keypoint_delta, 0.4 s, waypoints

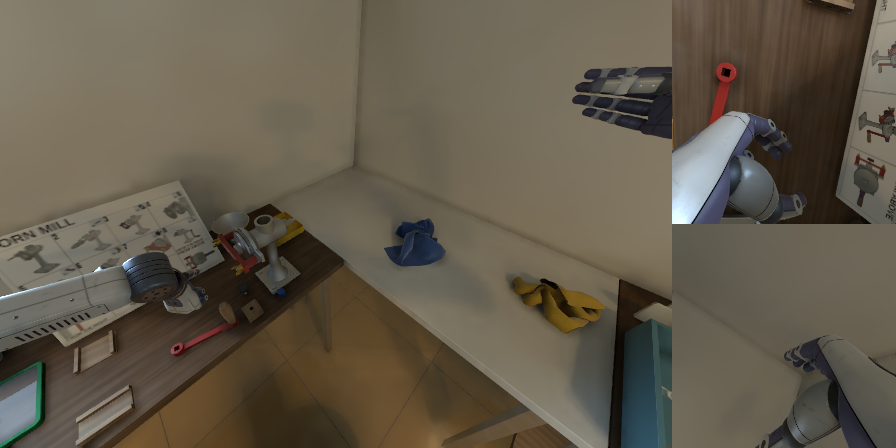R 356 48 358, -79 2 62, 62 4 79, 96, tips 15 -12 123, 21 106 124, 4 106 125, -13 107 122, -28 104 102. L -391 524 367, -10 50 86, 15 -85 51, 47, tips 15 -16 125, 23 -78 125, 6 -78 126, -10 -40 66, -22 -39 60. Head -2 40. Camera 620, 0 64 77, 100 0 0

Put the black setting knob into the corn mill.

R500500500 L500496522481533488521530468t500500500i500500500m500500500l500500500
